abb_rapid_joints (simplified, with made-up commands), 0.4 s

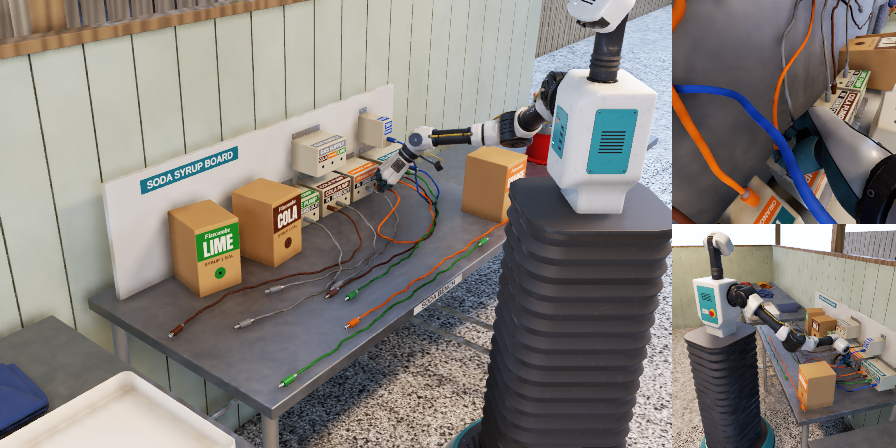R joints 3 54 67 71 -43 -99, 419 -658 57, 36 -59 -72, 57 75 -34, 2, tips 18 35 123, 16 59 126, 7 45 63, -10 43 56, -22 42 51. Torso joints 432. Base. Camera 630 1645 1053, -2 -90 -44, -100 2 1
MoveAbsJ [3.0,54.1,67.3,70.6,-42.7,-99.5], v10, fine, tool0;
g_MoveTo 1.9;
Set_thumb [17.5,35.4,123.2];
Set_index [16.2,59.4,125.6];
Set_middle [6.9,45.2,62.5];
Set_ring [-10.1,43.0,55.7];
Set_little [-21.8,41.8,50.7];
Set_torso [432.5];
Set_base [0.0,0.0,0.0];

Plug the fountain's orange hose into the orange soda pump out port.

MoveAbsJ [3.1,54.0,67.2,70.6,-42.8,-99.6], v10, fine, tool0;
g_MoveTo 0.2;
Set_thumb [17.4,34.2,123.2];
Set_index [15.5,60.4,125.5];
Set_middle [6.9,45.3,62.5];
Set_ring [-10.2,43.2,55.5];
Set_little [-21.2,41.2,50.5];
Set_base [-0.1,0.1,0.0];
